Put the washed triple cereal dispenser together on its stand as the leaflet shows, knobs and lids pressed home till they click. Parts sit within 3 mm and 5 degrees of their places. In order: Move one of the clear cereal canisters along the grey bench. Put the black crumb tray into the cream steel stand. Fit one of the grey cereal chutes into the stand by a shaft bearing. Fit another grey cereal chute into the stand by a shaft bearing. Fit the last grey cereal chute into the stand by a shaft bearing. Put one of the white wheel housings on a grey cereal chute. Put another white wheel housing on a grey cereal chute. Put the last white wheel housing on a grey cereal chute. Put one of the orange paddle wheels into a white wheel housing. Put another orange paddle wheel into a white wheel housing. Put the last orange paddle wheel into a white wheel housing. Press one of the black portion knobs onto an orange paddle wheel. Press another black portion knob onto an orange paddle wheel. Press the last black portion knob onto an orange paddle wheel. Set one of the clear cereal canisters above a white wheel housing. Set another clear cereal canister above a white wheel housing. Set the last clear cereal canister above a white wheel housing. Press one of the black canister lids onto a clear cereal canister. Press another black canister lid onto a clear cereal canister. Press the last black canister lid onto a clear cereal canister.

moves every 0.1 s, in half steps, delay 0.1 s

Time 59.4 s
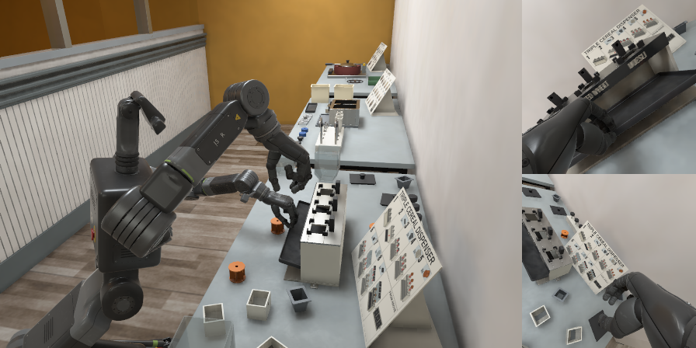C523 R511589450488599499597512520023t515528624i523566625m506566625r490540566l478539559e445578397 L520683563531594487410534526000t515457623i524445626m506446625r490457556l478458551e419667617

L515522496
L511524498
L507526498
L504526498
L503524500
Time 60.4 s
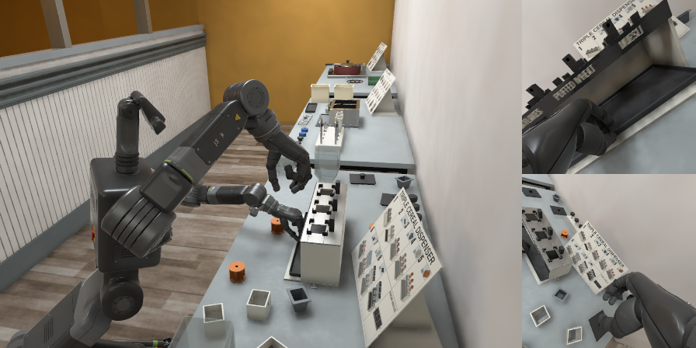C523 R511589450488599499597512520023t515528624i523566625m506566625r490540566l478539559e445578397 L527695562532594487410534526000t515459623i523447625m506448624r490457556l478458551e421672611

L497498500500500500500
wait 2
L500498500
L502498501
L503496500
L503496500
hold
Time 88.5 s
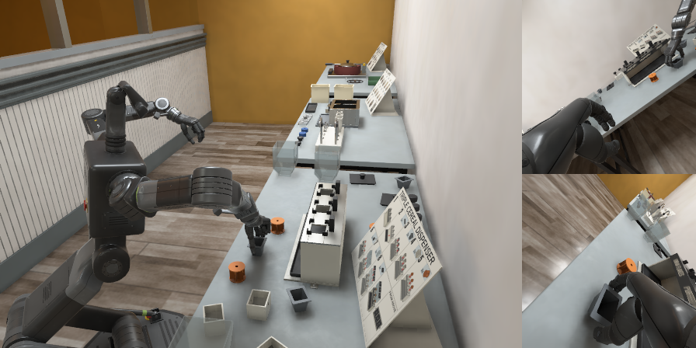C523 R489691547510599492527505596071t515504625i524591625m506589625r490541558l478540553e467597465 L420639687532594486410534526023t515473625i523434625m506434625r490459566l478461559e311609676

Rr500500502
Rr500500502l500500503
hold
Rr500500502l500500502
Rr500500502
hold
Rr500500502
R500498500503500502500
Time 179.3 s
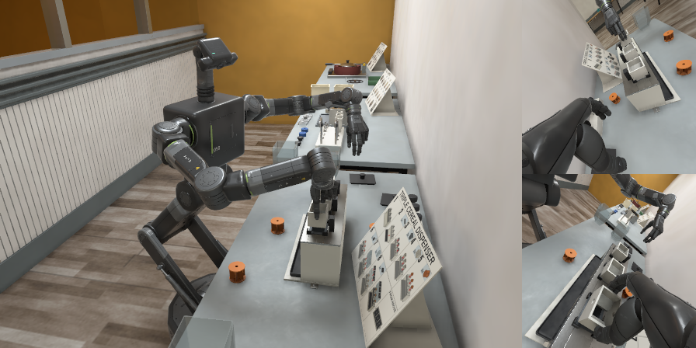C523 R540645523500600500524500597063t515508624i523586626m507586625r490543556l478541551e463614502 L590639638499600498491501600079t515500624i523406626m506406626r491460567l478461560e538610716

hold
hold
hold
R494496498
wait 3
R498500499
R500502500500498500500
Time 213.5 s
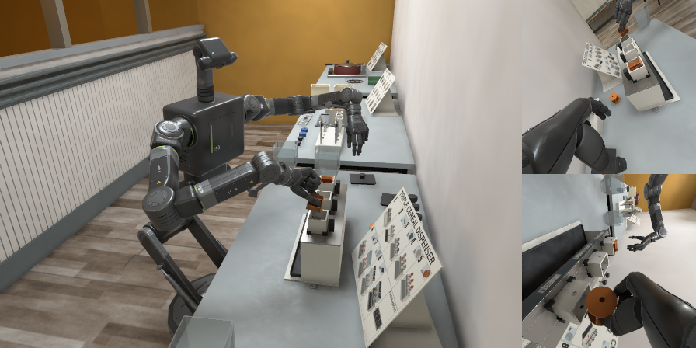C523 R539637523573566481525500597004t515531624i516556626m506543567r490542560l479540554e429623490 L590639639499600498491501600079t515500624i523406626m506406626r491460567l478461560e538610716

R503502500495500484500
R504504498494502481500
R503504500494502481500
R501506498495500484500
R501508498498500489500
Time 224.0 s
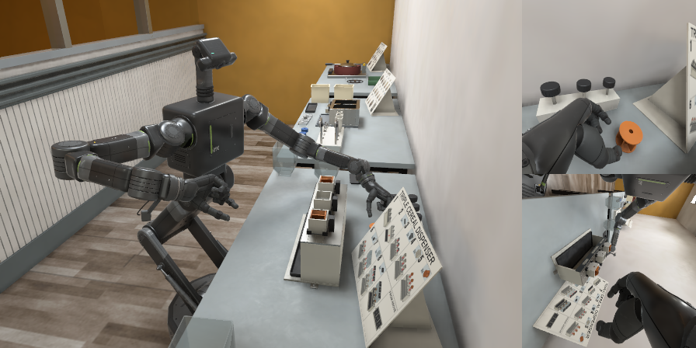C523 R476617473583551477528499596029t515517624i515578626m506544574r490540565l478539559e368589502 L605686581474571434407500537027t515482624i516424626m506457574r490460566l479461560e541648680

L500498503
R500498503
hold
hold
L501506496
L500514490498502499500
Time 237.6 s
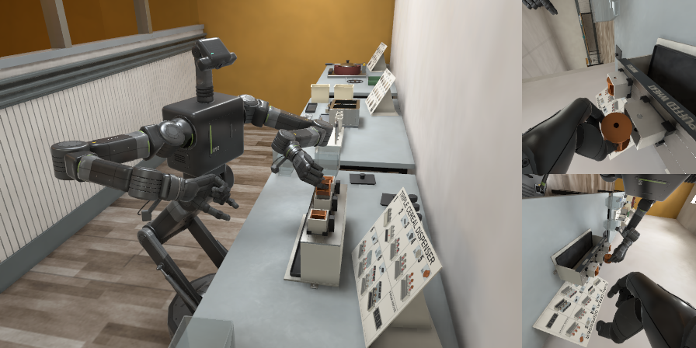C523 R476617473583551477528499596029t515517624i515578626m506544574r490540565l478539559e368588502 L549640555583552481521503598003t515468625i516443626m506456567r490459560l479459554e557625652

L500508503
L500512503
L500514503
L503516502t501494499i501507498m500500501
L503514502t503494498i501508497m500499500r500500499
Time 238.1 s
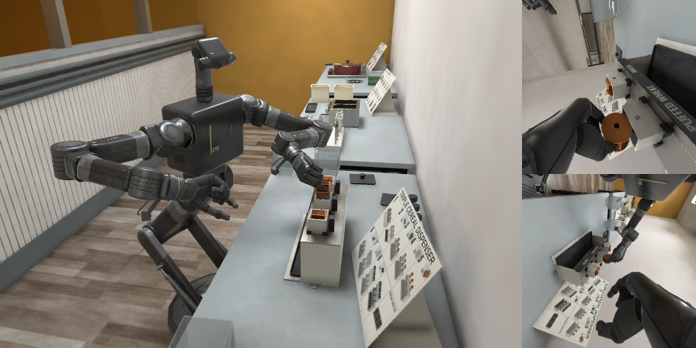C523 R476616473583550477528499596029t515517624i515578626m506544574r490540565l478539559e368588502 L549641555584551480521503598003t512468624i516442626m506456567r490459560l479459554e557626652

Lt504493498i501509497m500499499l500500499
Lt505492498i502510497m500499498r499499498
Lm500500497r499499498l500499498
L505512504502500504500t506492498r500499498
Lm500500498r500499498
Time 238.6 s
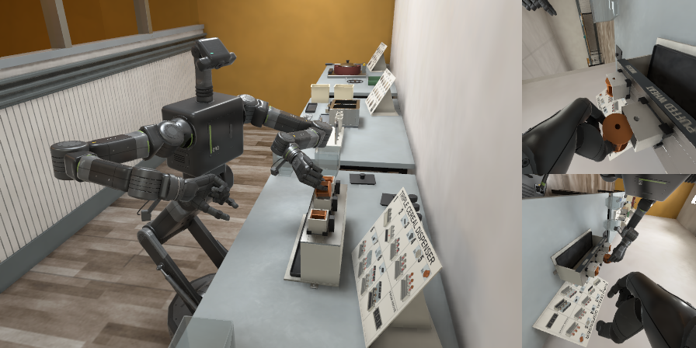C523 R476617473583550477528499596029t515517624i515578626m506544574r490540565l478539559e368588502 L549641555584550480522504598003t512467624i516443626m506455565r490458558l478459553e557626652

hold
hold
L503510502
L503508502
L503504502
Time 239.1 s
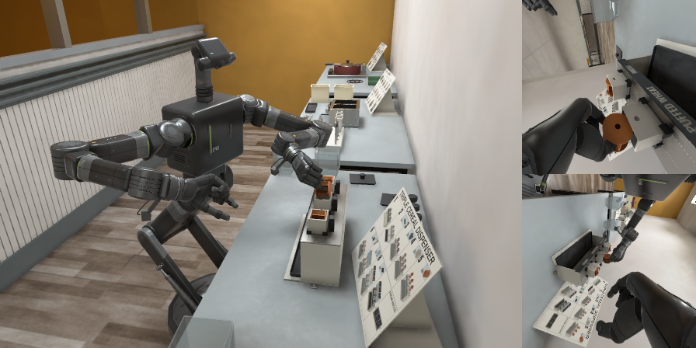C523 R476617474583550477527499596029t515517624i515578626m506544574r490540565l478539559e368589502 L548641555584551479522504598004t512468624i516443626m507455563r490457556l478458552e557626653

L503502502
L500500503
L499498502
hold
hold
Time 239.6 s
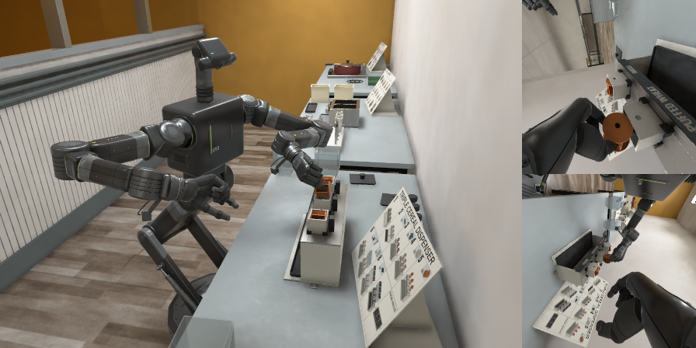C523 R476617473583551477527499596029t515517624i515578626m506544574r490540565l478539559e368589502 L548640555583552480521503598004t515468624i516443626m507455563r490457556l478458552e557626652

Lt502493498i500506498
Lt502495499i500504498m500500502r500501501l500501501
Lm500501503r500501502l500501502
Lm500501503r500501503
Lt501495499m500501502l501500502
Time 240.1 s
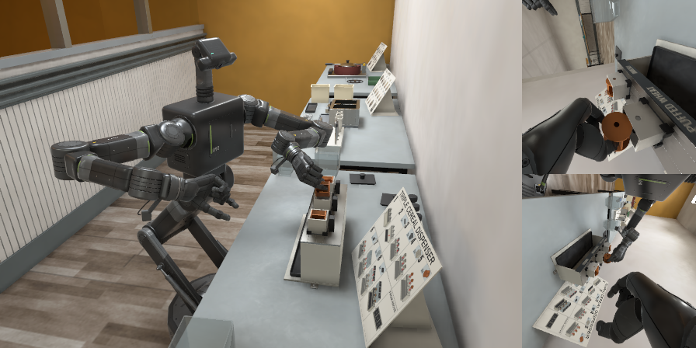C523 R476617473583551477528499596029t515517624i515578626m506544574r490540565l478539559e368588502 L548640555583552480521503598004t516468624i516443626m507456566r490458558l478459553e557626652

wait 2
L500502503
L502504504
L502506504
L500506503
L500506503
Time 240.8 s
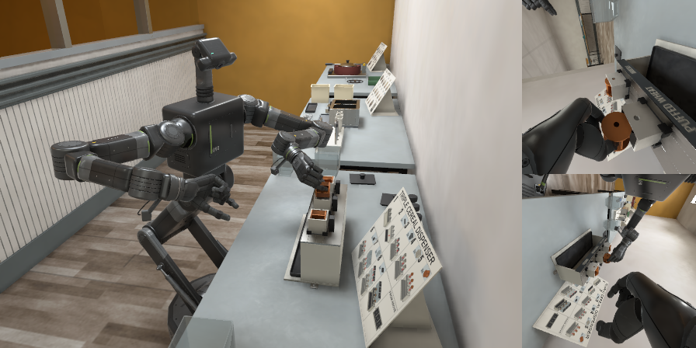C523 R476617473583551477528499596029t515517624i515578626m506544574r490540565l478539559e368588502 L549641555583552480521503598003t516468624i516442626m507456567r490458560l479459554e557626653

L500506503
hold
hold
hold
Lt500496499i501506499m500500501r500500501
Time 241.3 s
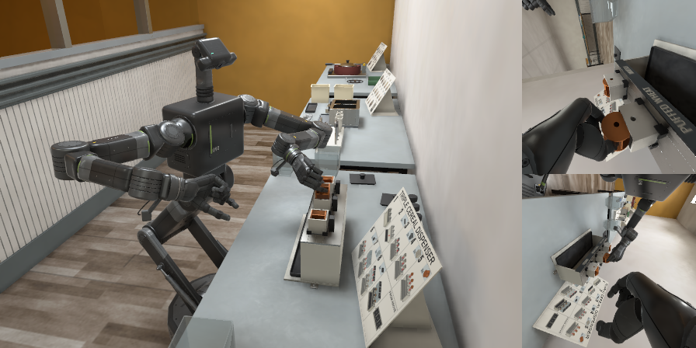C523 R476617473583551477528499596029t515517624i515578626m506544574r490540565l478539559e368588502 L549643555583552480521503598003t516468624i516442626m507456567r490458560l479459554e557627653

hold
hold
hold
L500502503
L500508503
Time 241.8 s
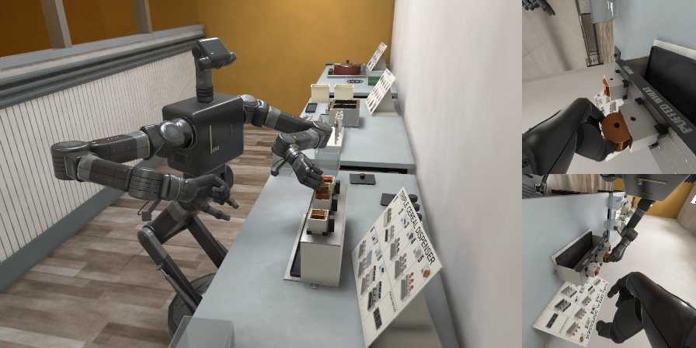C523 R476617473583551477528499596029t515517624i515578626m506544574r490540565l478539559e368588502 L549643555583552480521503598004t515469624i516443626m507456568r490458561l479459555e557627653

L500514503
L502516501
L502516501
L500516503
L500514503
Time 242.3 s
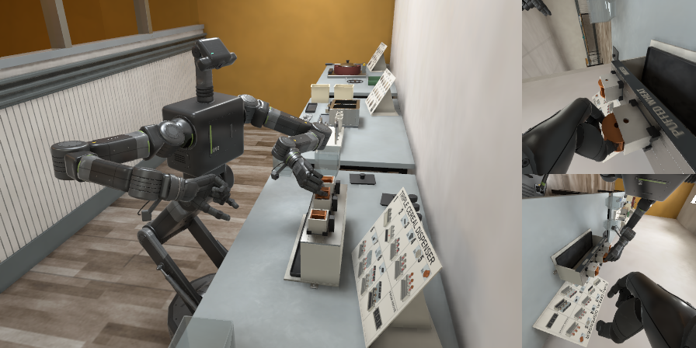C523 R476617473583551477528499596029t515517624i515578626m506544574r490540565l478539559e368588502 L549647555583552480521503598004t515469624i516443626m507456568r490458561l479459555e556629654

L500510503
hold
L502502501
hold
hold
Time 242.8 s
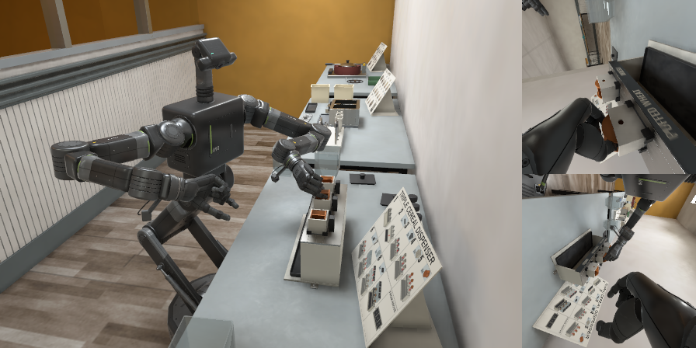C523 R476617473583551477528499596029t515517624i515578626m506544574r490540565l478539559e368588502 L549649555583552480521503598004t515469624i516443626m507456568r490458561l479459555e555630654

hold
L500496503t500497499i500502499
Lt501500500i500501500
L500494503t500501500i500499500
L500494503t500502500i500498500
L500492503t500502500i500497500
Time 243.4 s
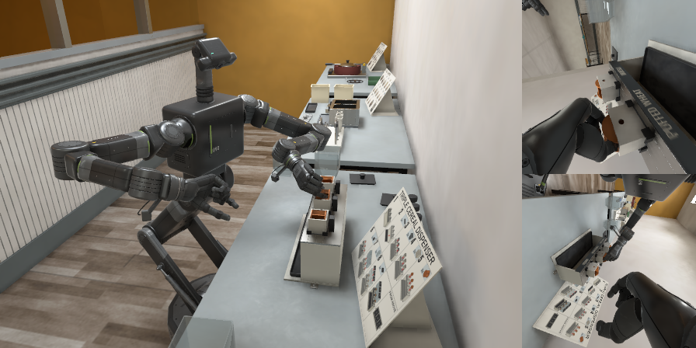C523 R476617473583551477528499596029t515517624i515578626m506544574r490540565l478539559e368588502 L549648555583552480521503598006t515470625i516442626m507456568r490458561l479459555e555630654

L500492503t500503500i500497500
Lt500508500i499489500m500500502r500500502l500500502
L500494503t500508500l500502503
Lm500499503r500500502
Lt500502500m500500502r500500502l500501503
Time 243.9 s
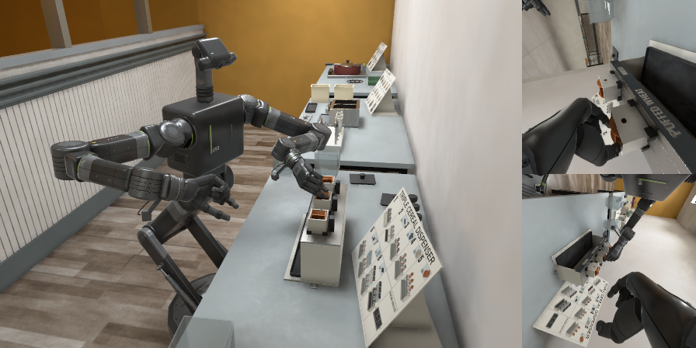C523 R476617473583551477528499596029t515517624i515578626m506544574r490540565l478539559e368588502 L549647555583552480521503598019t515478625i515431626m507456570r490458562l479461557e556629654

Lt500499500m500500502r500500502
Lt500497500i500500499m499500502
Lm499500502r500501501
Lm500500502r500501501
hold
Lr500501501
hold
L502492501t500506500i500494500
L502480501t500508500i500492500
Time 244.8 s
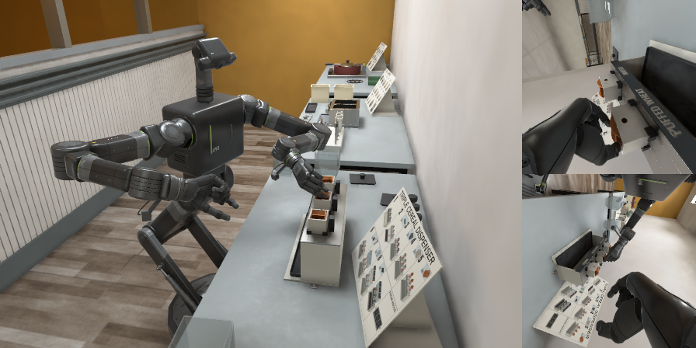C523 R476617473583551477528499596029t515517624i515578626m506544574r490540565l478539559e368588502 L549647555583552480521503598018t515477625i515430625m507456574r490460566l478461559e556629654

L500462503
L499450502t500503500e509468487
L499442502e512464484
L500440503e511464486
L500446503
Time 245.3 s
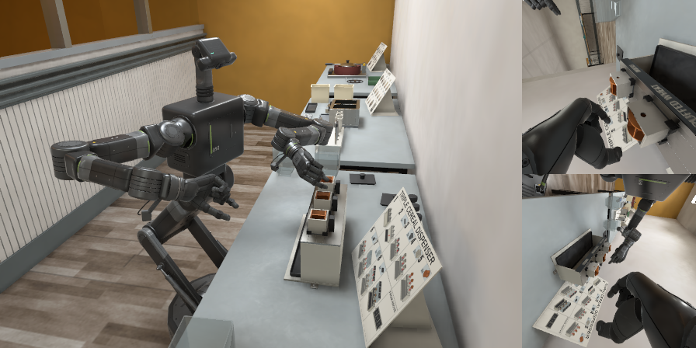C523 R476617473583551477528499596029t515517624i515578626m506544574r490540565l478539559e368588502 L549636555583552480521503598030t515484625i515422625m507456574r490460566l478461559e558624652

L502454501
L499470502
L500484503
hold
hold
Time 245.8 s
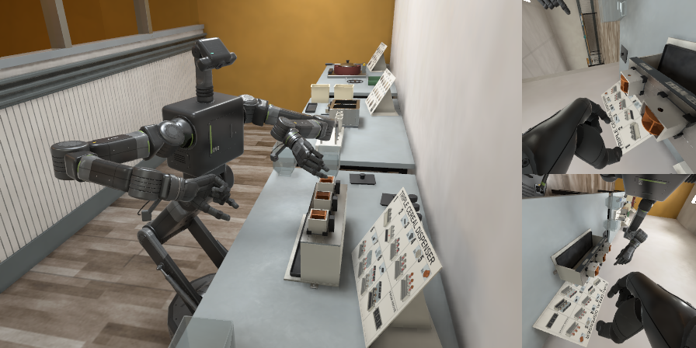C523 R476617473583551477528499596029t515517624i515578626m506544574r490540565l478539559e368588502 L549628555583552480521503598030t515484625i515422625m507456574r490460566l478461559e559619650

hold
Lt500501500i500499501m500500501
Lt500507501i501492502m499499512
Lt500517501i504482501m498487534
Lt500523499i506480499m499456547
Lt500520497i506481497m501443536
Li505489498m502459516
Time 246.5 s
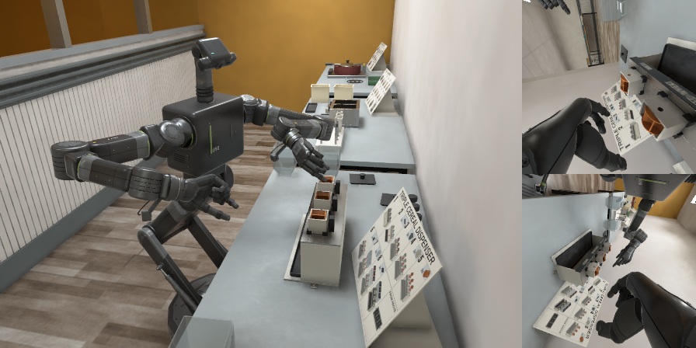C523 R476617473583551477528499596029t515517624i515578626m506544574r490540565l478539559e368588502 L549628555583552480521503598072t515504625i520402626m505430619r490460566l478461559e559619650

Lt500506499m501475502
hold
Lm500494499
hold
B499501496
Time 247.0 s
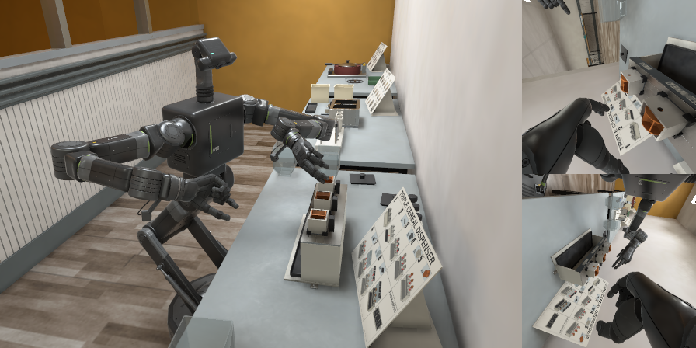C523 R476617473583551477528499596029t515517624i515578626m506544574r490540565l478539559e368588502 L549628555583552480521503598096t515512623i524394624m506394626r490460566l478461559e559619650

B497505484
B494511467
B492516451
B490520440
B489522435
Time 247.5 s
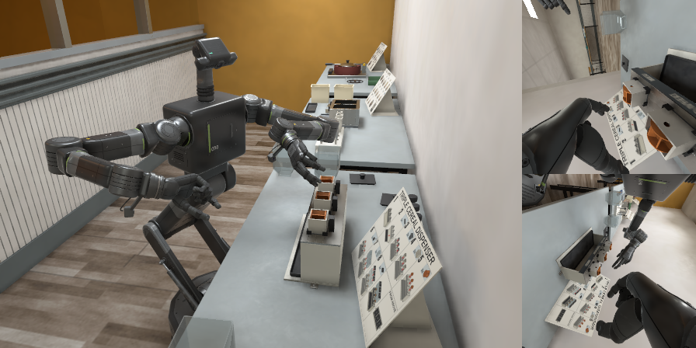C523 R460617476580551468538499592029t515517624i515578626m506544574r490540565l478539559e358588514 L542628549580552471532503595096t515512623i524394624m506394625r490460566l478461559e562619645

B489522435
B490520439
B492516450
B495511464
B498505483
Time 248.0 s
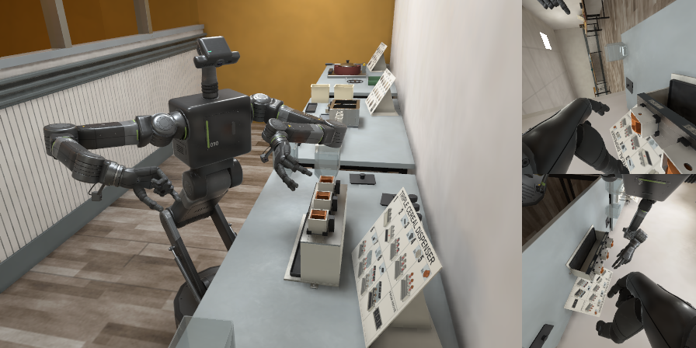C523 R432616488571550451557499582029t515517624i515578626m506544574r490540565l478539559e340588547 L527628542572552454552503585096t515512623i524394624m506394625r490460566l478461559e567619629

hold
hold
hold
hold
R504496505500500500500 L502498504
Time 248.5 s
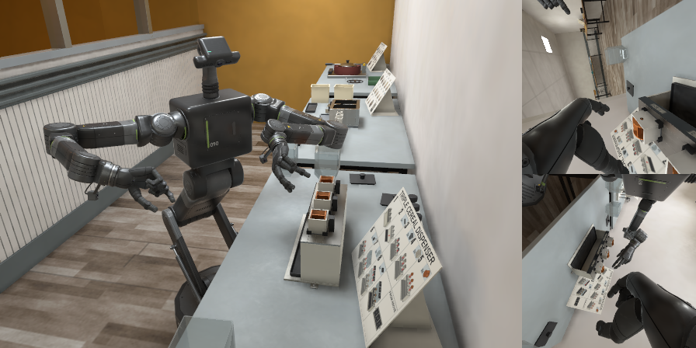C523 R430617487570551450558499581029t515517624i515578626m506544574r490540565l478539559e338589552 L526628540571552453553503585096t515512623i524394624m506394625r490460566l478461559e568619626

R502496504
hold
hold
hold
hold
L514496505499496504500t500491501i500504501m500504500
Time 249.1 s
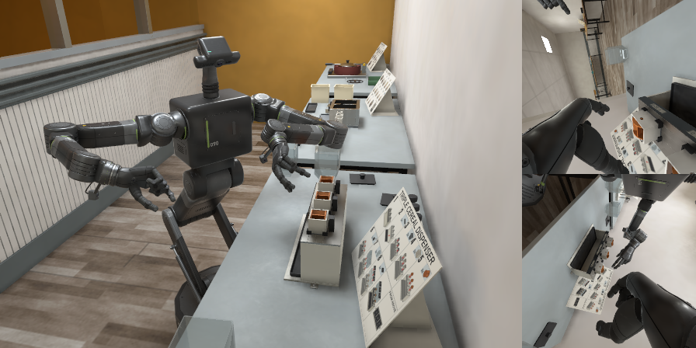C523 R430617488570551450558498581029t515517624i515578626m506544574r490540565l478539559e338588552 L526628540571552453553503585096t515512623i524394624m506394625r490460566l478461559e568619626

L528494506498492509500t500486501i500509501m500510500
L553488509499484514500t500485501i500512501m500512500
L571484512497476520500t500487500i500512500m500512500
L584482514498472523500t500487500i500511500m500512500
L588482515498472526500t500493500i500511500m500512500
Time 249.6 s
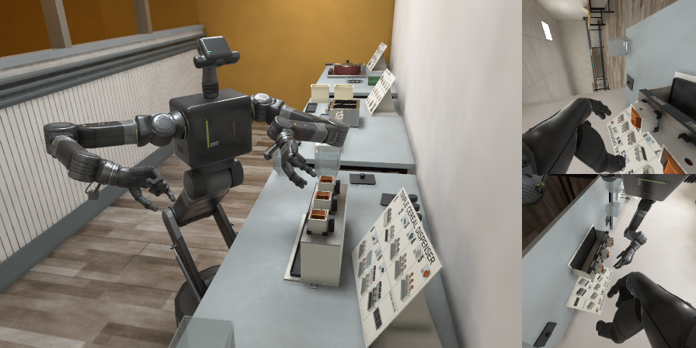C523 R430617488570551450558498581029t515517624i515578626m506544574r490540565l478539559e338588552 L535627542571558460544508590073t515496624i524407626m506406625r490460566l478461559e570618631

L591480515498472526500t500498500i500505500m500507500
L591482515498470526500t501486499i500505500m500505500r500500499l501500499
L589486514498470526500t500499500i500502500m500502500r500499500l501500500e514488535
L591490515498470526500t500492499i500505499m500506499e512488534
L591494515497472525500t500504500i500502500m500502500r500500501l500500501e511492536
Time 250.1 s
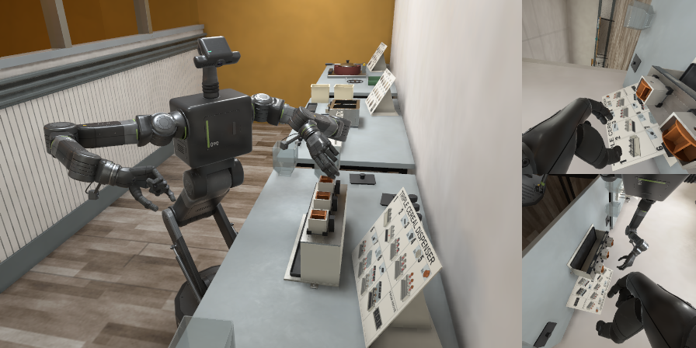C523 R430617488570551450558499581029t515517624i515578626m506544574r490540565l478539559e338588552 L557623546564574476517517597048t515482624i524418626m506419625r490460566l479461559e574617641

L590502516497472525500
L593508516498472526500
L591516515498472526500
L591522515497470525500
L590530516497470525500
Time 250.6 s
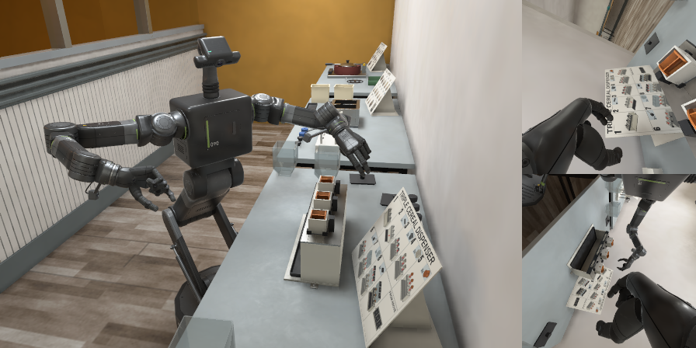C523 R430617488570551450558499581029t515517624i515578626m506544574r490540565l478539559e338588552 L580625550549586489488519597049t515485624i524420626m506421625r490460567l479461560e576616649

L591538518498472526500
L591546518498472526500
L594554517497470525500
L591560518498472523500
L590560516498472523500
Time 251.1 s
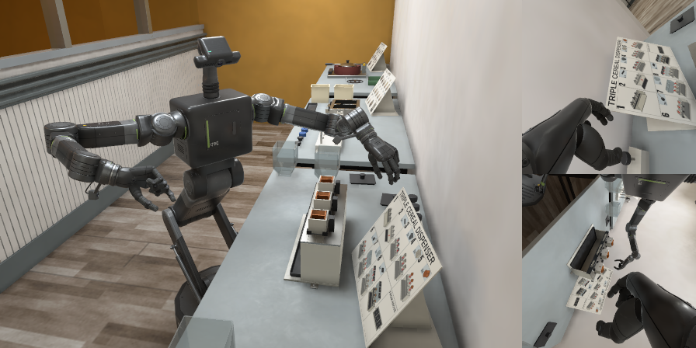C523 R430617488570551450558499581029t515517624i515578626m506544574r490540565l478539559e338588552 L602636554530595498459515590049t515485624i524420626m506421625r490460567l479461560e575619652

L591562518497472525500
L591562518497470525500e497502480
L588562515498472523500
L575568513497476520500
L557576510498482516500
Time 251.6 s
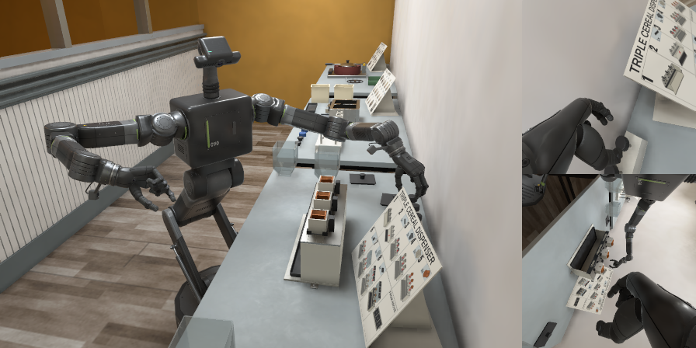C523 R430617488570551450559499581029t515517624i515578626m506544574r490540565l478539559e338588552 L626654559506600501434503575050t515485624i524420626m506421625r490460567l479461560e574621646

L534566508498490509500
L512544504499496502500
L502522501
hold
hold
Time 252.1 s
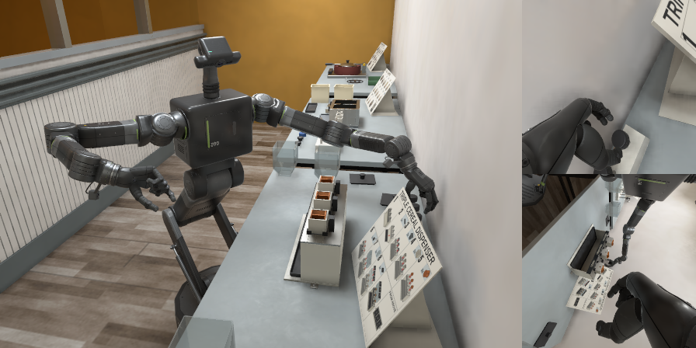C523 R430617488570551450558499581029t515517624i515578626m506544574r490540565l478539559e338588552 L632667560500600500429500570050t515485624i524420626m506421625r490460567l479461560e572624643

hold
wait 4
L498498503
hold
hold
hold
